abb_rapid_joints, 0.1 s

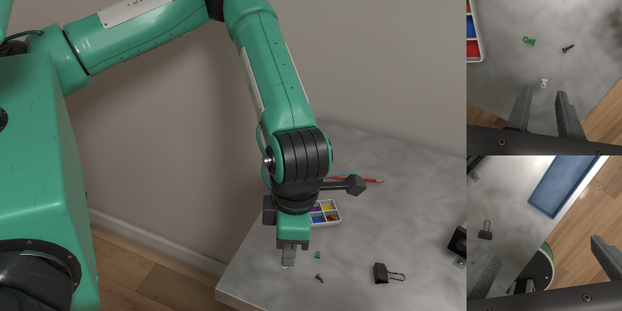R joints 116 49 -103 90 -73 97 -140, 617 -317 210, 0 0 -100, 0 -100 0, 110. L joints 106 7 -104 106 -78 74 -107, 443 -83 48, 0 0 -100, -39 -92 0, 28. Torso joints 549. Camera 205 -517 692, 24 71 -66, 95 -32 0
T_ROB_R: MoveAbsJ [116.5,48.8,-102.9,90.0,-72.8,97.2,-139.7], vmax, fine, tool0;
T_ROB_R: g_MoveTo 110.0;
T_ROB_L: MoveAbsJ [105.9,6.7,-103.9,106.2,-78.0,74.1,-106.8], vmax, fine, tool0;
T_ROB_L: g_MoveTo 28.1;
Set_torso [548.6];

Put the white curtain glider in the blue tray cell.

T_ROB_L: MoveAbsJ [105.6,6.7,-104.2,106.2,-78.4,73.9,-106.7], vmax, fine, tool0;
